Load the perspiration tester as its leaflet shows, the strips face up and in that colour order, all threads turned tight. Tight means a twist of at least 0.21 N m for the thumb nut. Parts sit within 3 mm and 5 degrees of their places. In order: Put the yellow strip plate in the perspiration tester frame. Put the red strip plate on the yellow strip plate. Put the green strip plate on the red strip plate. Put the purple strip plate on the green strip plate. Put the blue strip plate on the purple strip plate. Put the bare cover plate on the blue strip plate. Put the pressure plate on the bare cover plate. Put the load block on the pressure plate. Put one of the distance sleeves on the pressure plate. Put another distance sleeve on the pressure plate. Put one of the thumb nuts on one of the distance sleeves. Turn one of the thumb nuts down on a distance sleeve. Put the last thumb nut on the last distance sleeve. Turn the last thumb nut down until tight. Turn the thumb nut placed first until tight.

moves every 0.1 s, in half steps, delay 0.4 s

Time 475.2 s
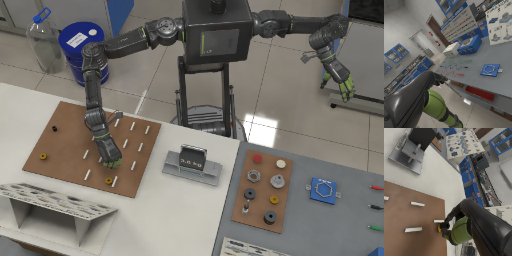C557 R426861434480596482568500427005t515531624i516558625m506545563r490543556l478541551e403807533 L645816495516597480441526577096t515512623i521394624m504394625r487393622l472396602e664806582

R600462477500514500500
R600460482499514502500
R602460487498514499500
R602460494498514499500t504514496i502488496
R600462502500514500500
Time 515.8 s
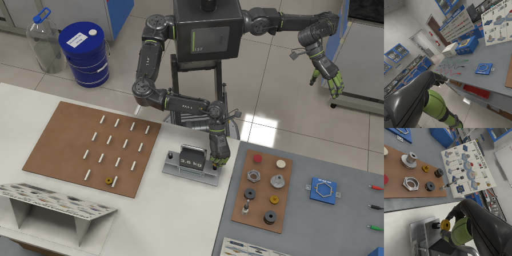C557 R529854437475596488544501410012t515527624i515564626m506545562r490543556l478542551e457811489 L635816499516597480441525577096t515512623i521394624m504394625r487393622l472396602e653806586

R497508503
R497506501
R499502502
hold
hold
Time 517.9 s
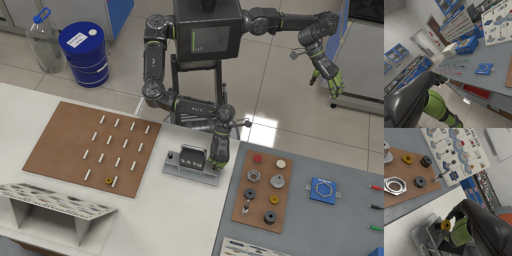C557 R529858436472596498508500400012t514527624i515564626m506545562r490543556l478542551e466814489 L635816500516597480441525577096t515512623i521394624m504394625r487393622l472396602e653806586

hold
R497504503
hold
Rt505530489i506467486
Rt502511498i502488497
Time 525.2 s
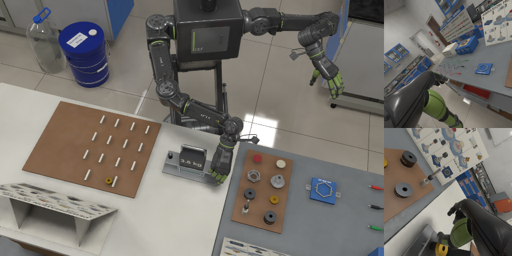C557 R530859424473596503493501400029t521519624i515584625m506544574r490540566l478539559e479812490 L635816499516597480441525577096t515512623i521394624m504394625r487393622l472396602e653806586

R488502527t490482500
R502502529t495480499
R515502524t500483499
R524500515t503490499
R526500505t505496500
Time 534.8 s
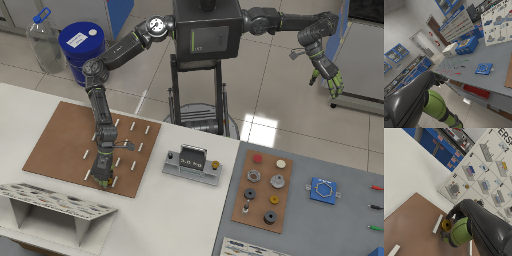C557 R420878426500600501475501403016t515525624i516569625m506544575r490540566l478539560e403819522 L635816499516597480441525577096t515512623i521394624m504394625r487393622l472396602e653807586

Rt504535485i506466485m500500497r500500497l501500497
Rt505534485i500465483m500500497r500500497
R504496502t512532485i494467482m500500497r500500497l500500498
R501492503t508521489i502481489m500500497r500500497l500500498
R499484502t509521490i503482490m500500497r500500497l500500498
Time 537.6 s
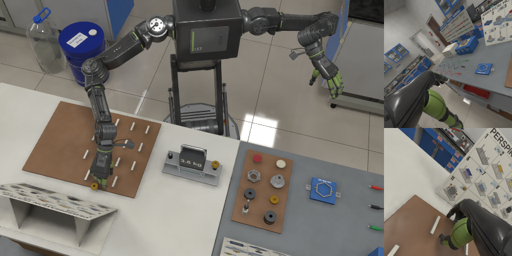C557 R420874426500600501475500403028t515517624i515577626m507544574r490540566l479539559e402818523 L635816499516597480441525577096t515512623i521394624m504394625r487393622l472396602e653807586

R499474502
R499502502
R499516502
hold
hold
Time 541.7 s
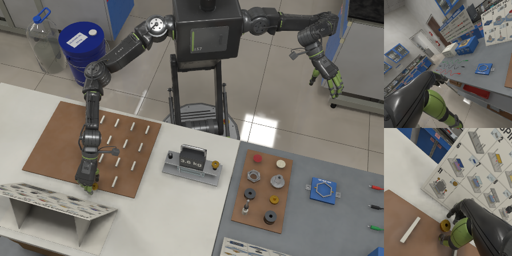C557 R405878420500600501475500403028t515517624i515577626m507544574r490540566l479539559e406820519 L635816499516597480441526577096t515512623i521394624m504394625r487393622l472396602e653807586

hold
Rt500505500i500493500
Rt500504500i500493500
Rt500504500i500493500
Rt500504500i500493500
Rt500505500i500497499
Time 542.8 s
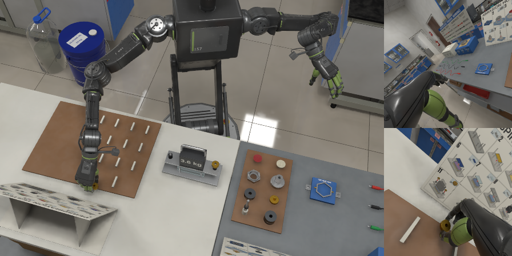C557 R405878420500600501475500403015t515525625i515566626m507544574r490540566l479539559e406820519 L635816499516597480441525577096t515512623i521394624m504394625r487393622l472396602e653807586

R501494503t504539482m500500497l501501498
R501492503i508459478m500500497r500500497l500500498
R499484502m500500497r500500497l500500498
R500476500
R500472500m500500497r499501498l500501498
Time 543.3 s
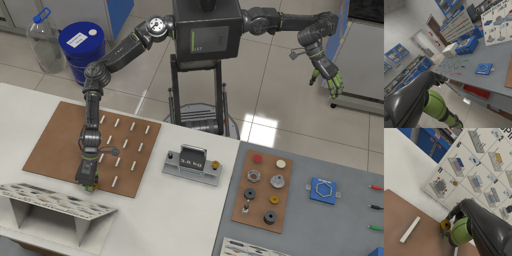C557 R405878420500600501475501403011t516528624i515565626m507544569r491540561l479540555e405820519 L635816499516597480441525577096t515512623i521394624m504394625r487393622l472396602e653807586

R501472503
R501474503
R501478503m500501498r500501499l500501499
R499484502
hold
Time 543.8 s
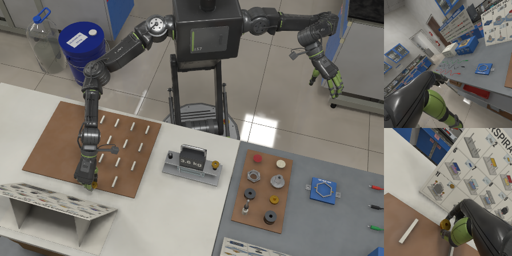C557 R405874419500600500475500403011t516528624i515565626m507544565r490540558l479540552e405818519 L635816499516597480441525577096t515512623i521394624m504394625r487393622l472396602e653807586

Rr500502499
hold
hold
hold
R503482503500498500500
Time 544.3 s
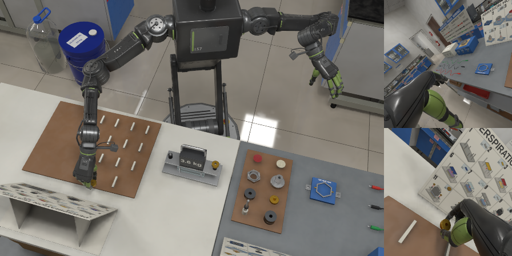C557 R405870419500600501475501403012t516528624i515565626m507545563r490543556l478542551e404817519 L635816499516597480441525577096t515512623i521394624m504394625r487393622l472396602e653807586

R513464506500496500500
R543454517500492500500
R576458530500490500500
R596464539500488500500
R604470543500488500500
R606476542501488498500e497494503
R606476542501488498500e502494495
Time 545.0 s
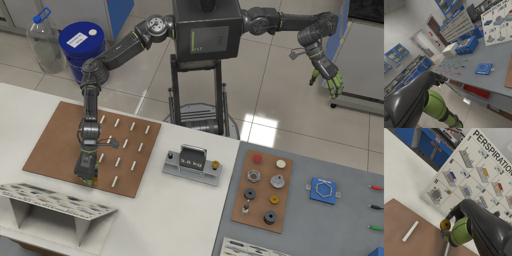C557 R411864422500600501480500402012t516528624i515565626m507545563r490543556l478542551e402815522 L635816499516597480441525577096t515512623i521394624m504394625r487393622l472396602e653807586

R606476542501488498500e508498488
R607476540501488498500e513498482
R606476542502488501500
R606474542502488501500
R606474542501486498500
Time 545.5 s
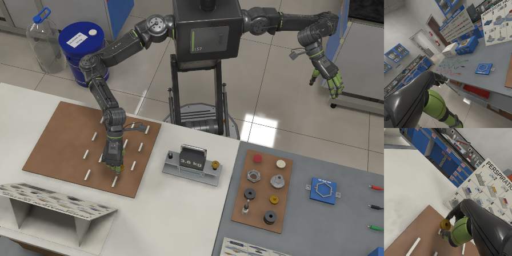C557 R436857432500600500489500401012t516528624i515565626m507545563r490543556l478542551e401814523 L635816499516597480441525577096t515512623i521394624m504394625r487393622l472396602e653807586

R603478540501486498500
R597488538500488500500
R586500533500490500500e536504464
R552514521500492500500
R517522510
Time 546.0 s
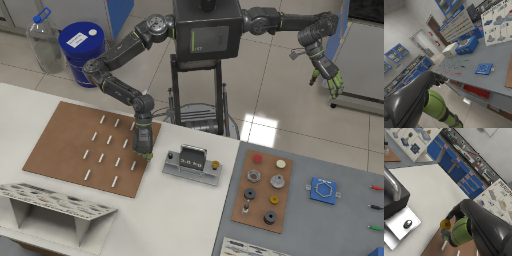C557 R465851443500600500501500400012t516528624i515565626m507545563r490543556l478542551e406814517 L635816499516597480441525577096t515512623i521394624m504394625r487393622l472396602e653807586

R501516503501498498500
hold
hold
hold
hold
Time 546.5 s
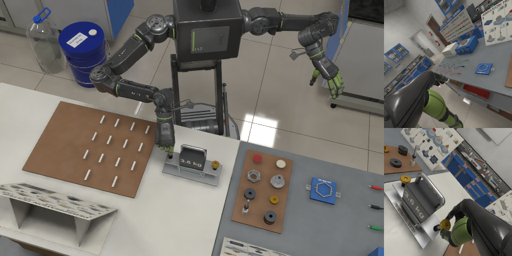C557 R482852449500600500508500400012t516528624i515565626m507545563r490543556l478542551e413816510 L635816499516597480441525577096t515512623i521394624m504394625r487393622l472396602e653807586

hold
hold
hold
R498498504
R497498503
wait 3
R500502500
R500504500
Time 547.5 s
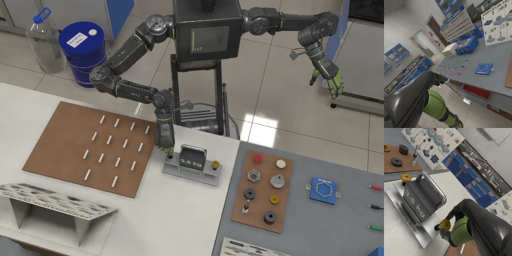C557 R482853449500600500509500400012t516528624i515565626m507545563r490543556l478542551e412817511 L635816499516597480441525577096t515512623i521394624m504394625r487393622l472396602e653807586

R500504500
R497504501
R497506501
R499506502
R499508502
R499508502
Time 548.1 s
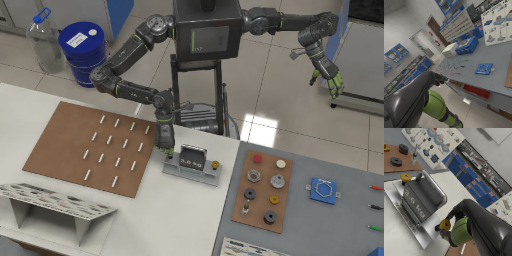C557 R482854449500600500509500400012t516528624i515565626m507545563r490543556l478542551e412817511 L635816499516597480441525577096t515512623i521394624m504394625r487393622l472396602e653807586

R498506504
R499502502
hold
hold
Rt503538482i508458477
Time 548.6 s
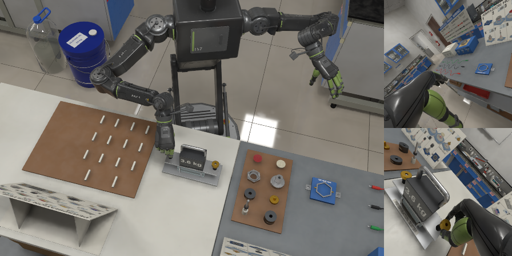C557 R482857449500600501509501400012t516528624i515565626m507545563r490543556l478542551e412818511 L635816499516597480441525577096t515512623i521394624m504394625r487393622l472396602e653807586

hold
hold
R498502504
R497506503500502500500
R497506501500510500500
R497504503500520500500
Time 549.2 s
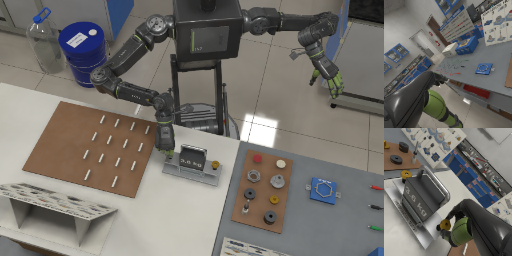C557 R482857449500600501509501400012t515528624i515565626m507545563r490543556l478542551e412818511 L635816499516597480441525577096t515512623i521394624m504394625r487393622l472396602e653807586

R497504503500530500500
R497504503502536501500
R497504503502538501500
R497502503502538501500
R497502503502536501500
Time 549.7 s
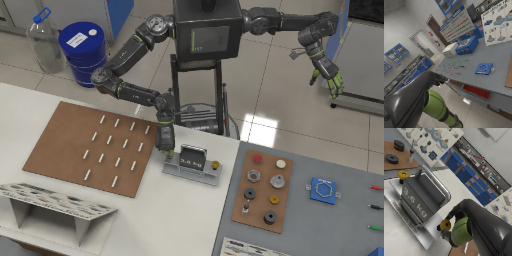C557 R483858449501600500502500400012t514528624i516565626m507545563r490543556l478542551e414819510 L635816500516597480441525577096t515512623i521394624m504394625r487393622l472396602e653807586

R497504503500534500500
R497504503500530500500t507538483
R497502503502526501500
R497502503502516501500
hold
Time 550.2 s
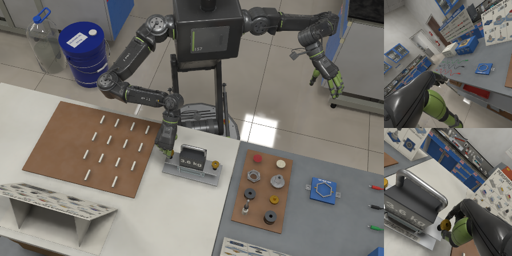C557 R483858449501600500467500406012t513528624i516565626m507545563r490543556l478542551e422822505 L635816499516597480441525577096t515512623i521394624m504394625r487393622l472396602e653807586

hold
R497504503t505530489i505467486
Rt502511498i502488497
Rt500499500i500501500
Rt499497500i499503500
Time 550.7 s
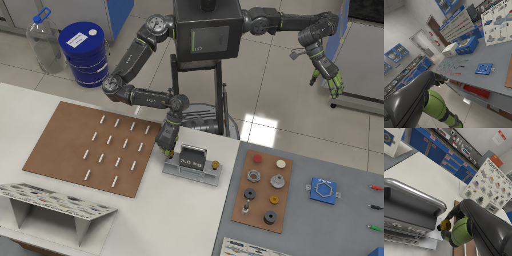C557 R483858449500600500453500412012t513528624i516565626m507545563r490543556l478542551e424823503 L635816499516597480441525577096t515512623i521394624m504394625r487393622l472396602e653807586

Rt499496500i499505500
Rt501485499i500516499m500499505r500500503l500499501
Rt501484500i500518499m500499506r500499504l501498505
Rt502488500i500512499m499500506r500498507l500499504
Rt501496500m499500506l500499503
Rm500499505r500500503l500500502
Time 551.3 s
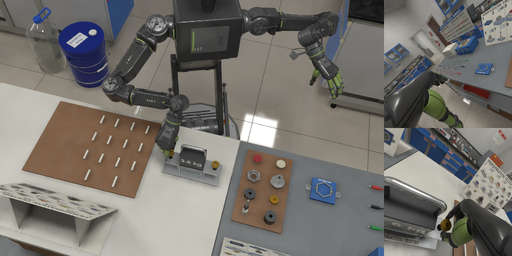C557 R482859449500600500453500412017t513524624i515568626m507545563r490543556l478542551e424823503 L635816499516597480441525577096t515512623i521394624m504394625r487393622l472396602e653807586

Rr500500502
R495498498m500500502r500500502l500500502
R493496492499498497500
R491496487498496495500r500499501l500500502e489490504
R488496483496496494500r500499501l501500501
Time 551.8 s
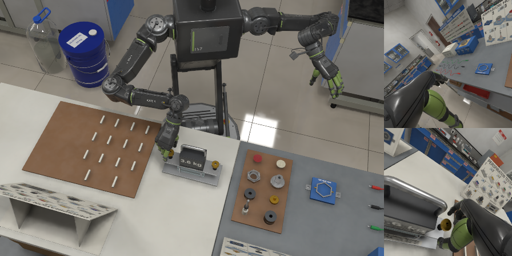C557 R482859449500600500453500412039t515509624i515584625m506544572r490541563l478540556e424823503 L635816499516597480441525577096t515512623i521394624m504394625r487393622l472396602e653807586

R487496481496496494500l501500501
R490496484498496495500
R492496488497496497500l500499501
R494498489t501505501
R500498487t501507501
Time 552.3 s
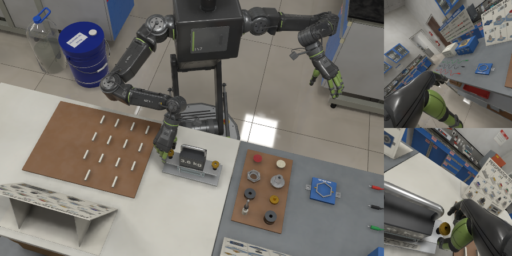C557 R481858446503600499455500411039t515509624i515584625m506544574r490540565l478540559e422821504 L635816499516597480441525577096t515512623i521394624m504394625r487393622l472396602e653807586

R507498484t501510501
R507498479498500499500t502513501
R500498476t503516501
R488498479t501517500
R478500486t499516499
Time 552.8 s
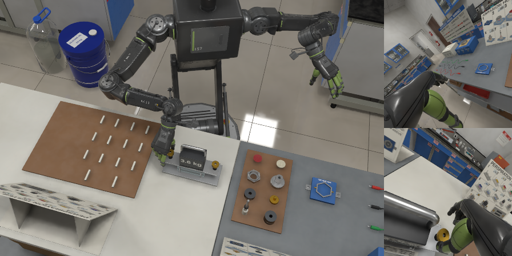C557 R480858443506600498458501409048t513501624i515584625m506544574r490540566l478539560e422821505 L635816500516597480441525577096t515512623i521394624m504394625r487393622l472396602e653807586

R472500494t496511499
R468500503t495505499
R472500514t494499500
R480500520t494495500
R489498524t495492500
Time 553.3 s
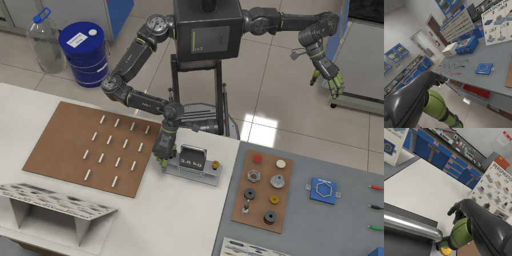C557 R481858438506600497458500409034t520514624i515584625m506544574r490540566l478539560e424821503 L635816499516597480441525577096t515512623i521394624m504394625r487393622l472396602e653806586

R497500525t496489501
R507500523t498487501
R516500518t500486501
R524500509t502487500
R528500502t505490500
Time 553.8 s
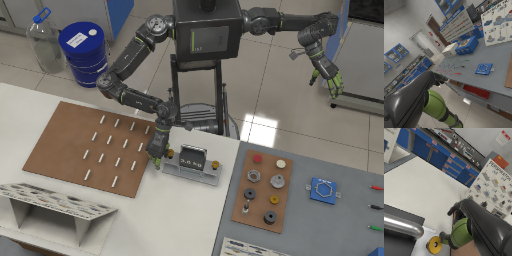C557 R475858440506600497457500410027t514522623i515584625m506544574r490540566l478539560e419821507 L635816499516597480441525577096t515512623i521394624m504394625r487393622l472396602e653807586

R527498493t508493500
R524498485t511499501
R516498479t512503501
R504498476t511508501
R490498478t506511501
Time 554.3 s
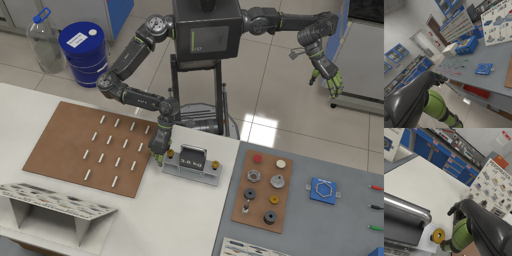C557 R478858443506600498458500409044t506505623i515584625m506544574r490540566l478539560e420822506 L635816500516597480441526577096t515512623i521394624m504394625r487393622l472396602e653807586

R481496485t503511500
R474496495t499510500e486492507
R472496503t497507500e480490511
R473498512t492505500
R476500520t489501500
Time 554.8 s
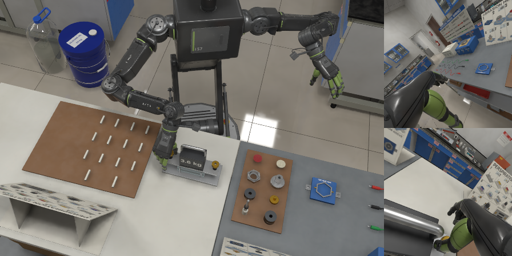C557 R482859439506600498458501409046t521503624i515584625m506544574r490540566l478539560e424822503 L636816499516597480441525577096t515512623i521394624m504394625r487393622l472396602e653807586

R484500526t487496500
R494502528t488491500
R506504525t490487500
R518502519t494486500
R526500510t499487500
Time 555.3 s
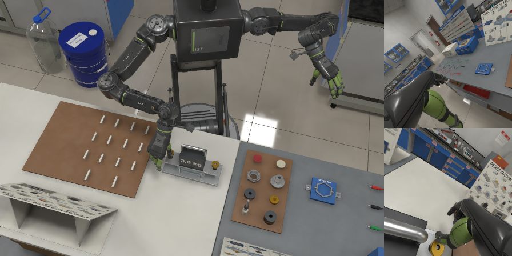C557 R476858438506600497457500410029t524520624i515584625m506544574r490540566l478539560e419821506 L635816499516597480441525577096t515512623i521394624m504394625r487393622l472396602e653807586

R528500502t503491501
R527500493t507494501
R522498486t510499502
R514496480t511504502
R504498477t511508502
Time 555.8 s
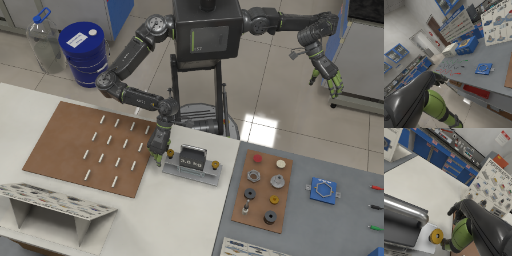C557 R477858443506600497457500410039t506509623i515584625m506544574r490540566l478539560e419821507 L635816500516597480441525577096t515512623i521394624m504394625r487393622l472396602e653807586

R492498479t508513501
R481498483t504515501
R473498492t501515500
R469498501t497512500
R470498513t494508499
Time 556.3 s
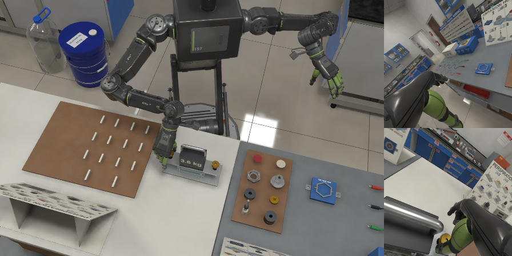C557 R482859440506600498458501409051t515497624i515584625m506544574r490540566l478539560e424822504 L635816500516597480441525577096t515512623i521394624m504394625r487393622l472396602e653807586

R476500520t491503500
R482502525t489497500
R495502526t491491501
R506502525t492487501
R515502520t495485500
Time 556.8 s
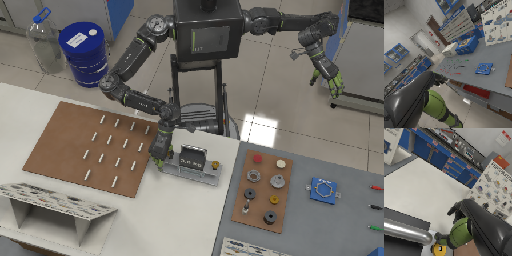C557 R477858438506600497457500410031t526518624i515584625m506544574r490540566l478539560e421821505 L635816499516597480441525577096t515512623i521394624m504394625r487393622l472396602e653807586

R525502512t499483500
R531502503t502484500e517498486
R531500494t507487501
R526498486t511494501
R516498479t514500501
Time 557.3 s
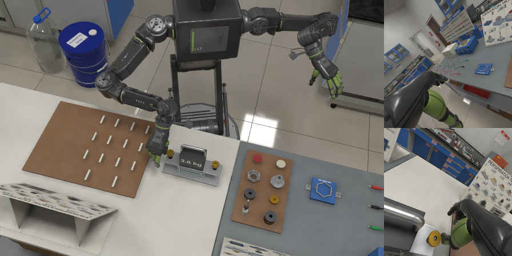C557 R475858442506600497457500410030t511518624i515584625m506544574r490540566l478539560e418822507 L635816499516597480441526577096t515512623i521394624m504394625r487393622l472396602e653807586

R504498476t512505501
R490498478t506508501
R480498486t502509501
R475498497t499510501
R472498503t496509500
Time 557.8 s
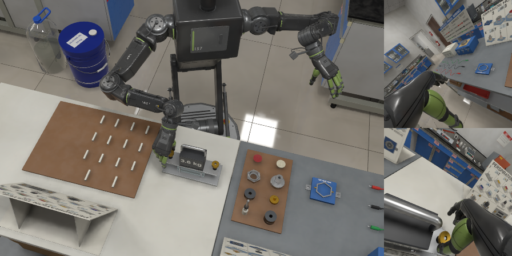C557 R482859441506600498458501409050t513498624i515584625m506544574r490540566l478539560e423822504 L635816500516597480441525577096t515512623i521394624m504394625r487393622l472396602e653807586

R478500505t492508500
R487500505
Rt489501500
Rt488498500
Rt489496499
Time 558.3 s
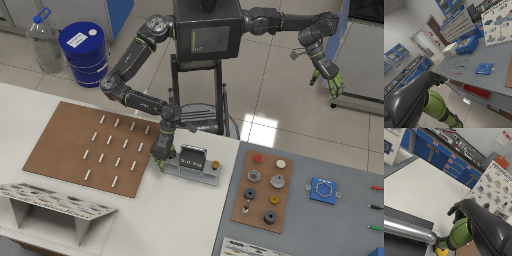C557 R479858437506600497457500410040t527509624i515584625m506544574r490540566l478539560e422821504 L635816499516597480441525577096t515512623i521394624m504394625r487393622l472396602e653807586

Rt491493499
Rt492491500
R493500510t494489500
R485500518t494488500
R487502525t495487500
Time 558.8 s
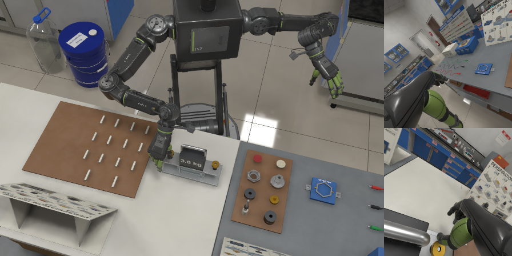C557 R477858437506600497457500410031t519518624i515584625m506544574r490540566l478539560e421821505 L635816499516597480441525577096t515512623i521394624m504394625r487393622l472396602e653807586

R496502529t496486500
R505502527t499486500
R515500520t502489500
R522500510t504494500
R525500503t505499501
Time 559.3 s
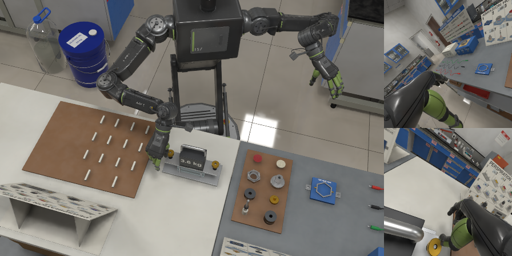C557 R475858439506600497457500410032t512516623i515584625m506544574r490540566l478539560e419821507 L635816499516597480441525577096t515512623i521394624m504394625r487393622l472396602e653807586

R522498495t506502501
R519498487t506506501
R511498481t507509501
R503498479t506511501
R491496481t504513500
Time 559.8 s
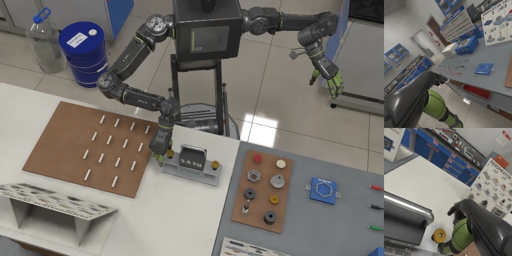C557 R479859443506600497458500409048t510500623i515584625m506544574r490540566l478539560e420822506 L635816500516597480441525577096t515512623i521394624m504394625r487393622l472396602e653807586

R481496483t501513500
R475498493t499510500
R470498499t498508500
R469498510
R472500518t494501500
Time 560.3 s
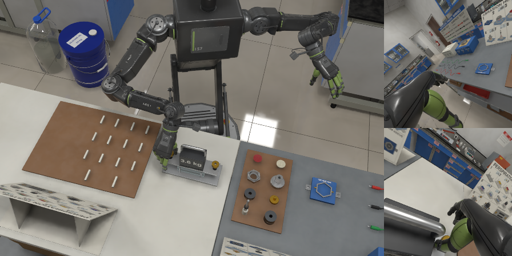C557 R482859439506600498458500409043t520505624i515584625m506544574r490540566l478539560e424822503 L635816500516597480441525577096t515512623i521394624m504394625r487393622l472396602e653807586

R481502522t493496500e479492512
R488502525t492492501e484496510
R501502527t491488501e493500506
R512502523t492484501
R523504517t495481501
